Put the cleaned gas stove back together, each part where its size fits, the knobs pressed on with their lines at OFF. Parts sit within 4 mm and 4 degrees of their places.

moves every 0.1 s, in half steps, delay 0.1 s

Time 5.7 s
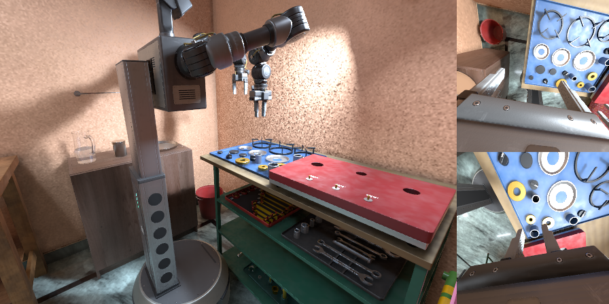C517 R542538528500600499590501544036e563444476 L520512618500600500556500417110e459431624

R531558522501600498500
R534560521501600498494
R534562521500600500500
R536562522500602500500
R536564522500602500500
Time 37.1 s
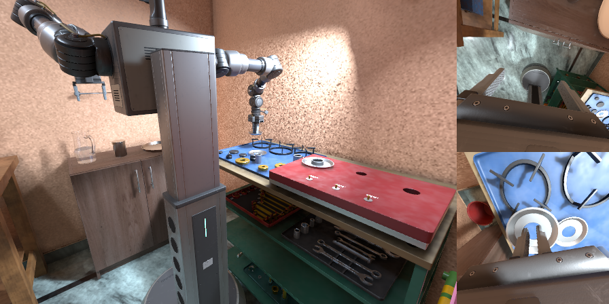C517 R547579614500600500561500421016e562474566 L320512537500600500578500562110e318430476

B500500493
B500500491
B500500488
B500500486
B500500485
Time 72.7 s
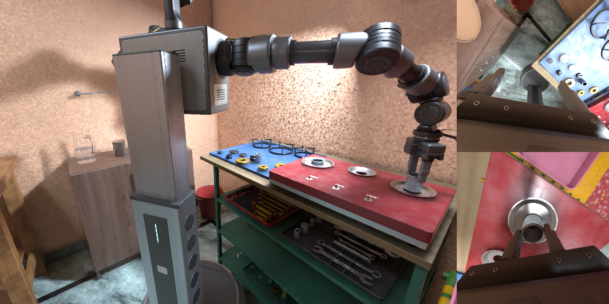C517 R656576412500600500481500402044e601477405 L458512605500600500593500463110e405431576

R498506501
R500506500
R500506500
R500506500
R500506500
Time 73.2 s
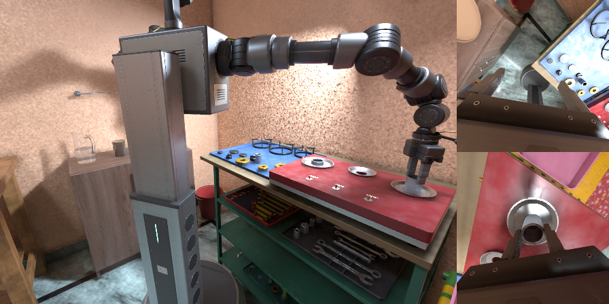C517 R656578412500600500481500402044e601477406 L458512606500600500593500463110e405431576

R499510498
R499512498
R500512500
R500512500
R500512500
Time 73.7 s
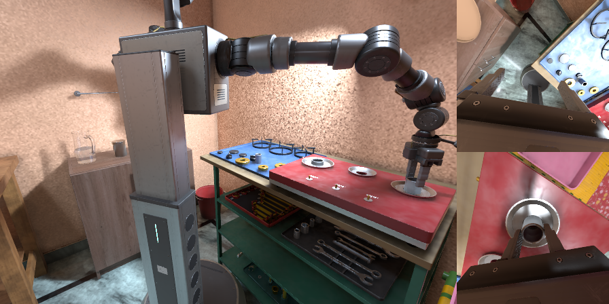C517 R656581412500600500481500402044e602478407 L458512606500600500593500463110e405431576

R500512500
R500512500
R500512500
R500512500
R500512500
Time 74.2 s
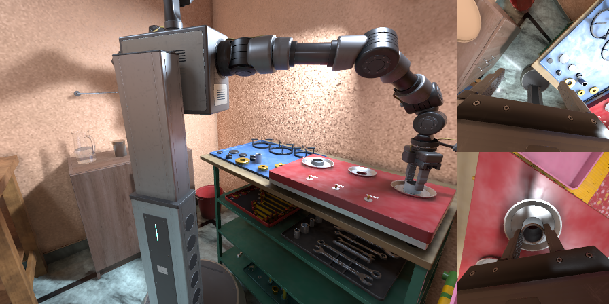C517 R656584412500600500481500402044e602479408 L458512606500600500593500463110e405431576

R500512500
R500510500
hold
hold
hold
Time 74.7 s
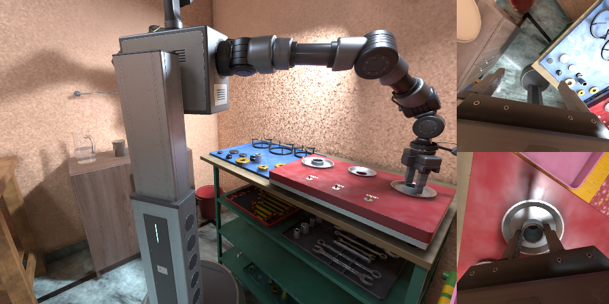C517 R656586412500600500481500402044e603480410 L458512606500600500593500463110e405431576

R500500500500500500514
hold
hold
hold
R498494501
R496476501
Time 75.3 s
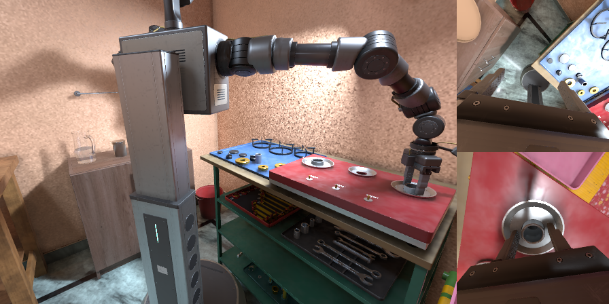C517 R656586412500600500481500402058e603479410 L458512606500600500593500463110e405431576

R492456507
R475452524
R454458547
R428476576501498502500
R411488598501496502500
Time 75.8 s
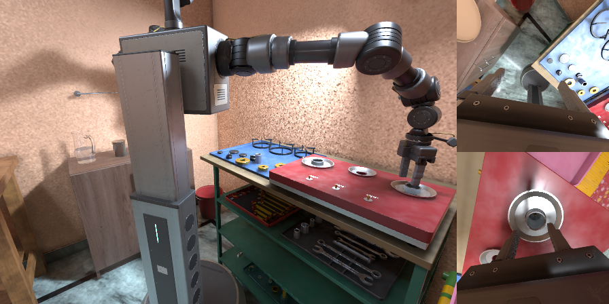C517 R650578418500600500481500402058e599475401 L458511605500600500593500463110e405431576

R399498611
R394500615500496500500
R392500616500496500500
R394500615501494502500
R394500615501494502500
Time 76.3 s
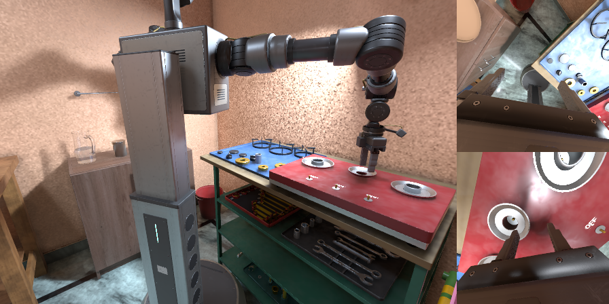C517 R627577444501600500485500401058e599475401 L458512606500600500593500463110e405431576

R394502615501494502500
R394502615501494502500
R394502615501494502500
R396500614500494500500
R394500615500494500500e532516629
